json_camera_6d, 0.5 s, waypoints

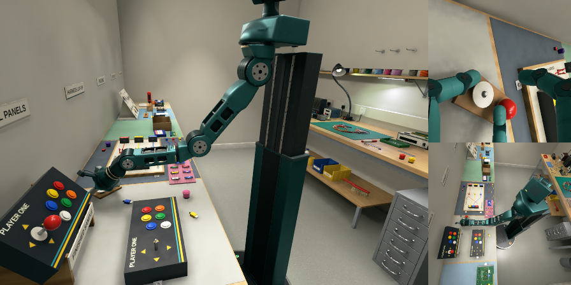R -489 176 955, -61 30 73, 44 -64 63, 56, tips 0 -36 152, 31 18 153, -32 19 152. Base. Camera 553, 4 -94 -33
{"arm": {"position": [-0.489, 0.176, 0.955], "rotation": [-0.659, -0.705, -0.260, 0.441, -0.643, 0.626], "gripper": 0.056, "thumb": [0.000, -0.036, 0.152], "index": [0.031, 0.018, 0.153], "middle": [-0.032, 0.019, 0.152]}, "base": [0.000, 0.000, 0.000]}

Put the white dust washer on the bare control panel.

{"arm": {"position": [-0.489, 0.191, 0.963], "rotation": [-0.660, -0.707, -0.255, 0.447, -0.642, 0.623], "gripper": 0.056, "thumb": [0.000, -0.037, 0.152], "index": [0.031, 0.018, 0.153], "middle": [-0.032, 0.019, 0.152]}, "base": [0.000, 0.000, 0.000]}
